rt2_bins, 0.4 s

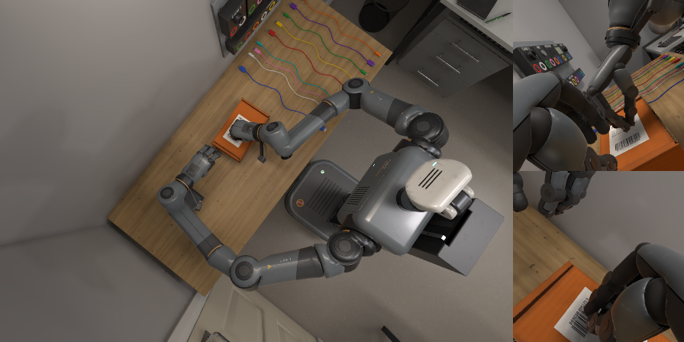R 583 101 928, 14 14 -98, 97 19 17, 0, tips 16 42 122, 24 52 125, 6 52 125, -13 51 120. L 596 224 982, -4 -51 -86, -7 86 -51, 22, tips 17 -28 123, 25 -66 125, 6 -66 125, -14 -66 121. Base. Camera 394 238 2068, 5 -7 -100, -81 -59 0

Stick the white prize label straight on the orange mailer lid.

0 128 137 113 128 128 128 254 128 128 128 128 128 128 128 128 128 128 128 128 127 128 128 128 128 128 197 128 128 128 128 128 128 128 128 128 128 128 128 128 128 128
